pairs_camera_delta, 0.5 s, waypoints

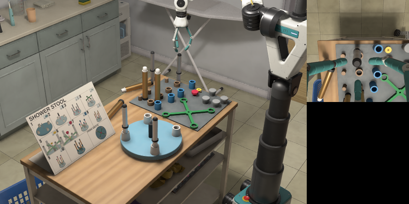R 159 -320 2613, 0 85 53, 39 49 -78, 52, tips 0 -33 199, 29 16 200, -28 16 200. Base. Camera 1383, 0 -84 -54

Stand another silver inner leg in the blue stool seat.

position x=-3 y=+53 z=+33 rotation rx=+0.3 ry=-0.3 rz=+0.4 grip=-1 thumb thumb_x=+0 thumb_y=+0 thumb_z=+0 index index_x=+0 index_y=+0 index_z=+0 middle middle_x=+0 middle_y=+0 middle_z=+0 | base forward=+0 left=+0 turn_left=+0.0
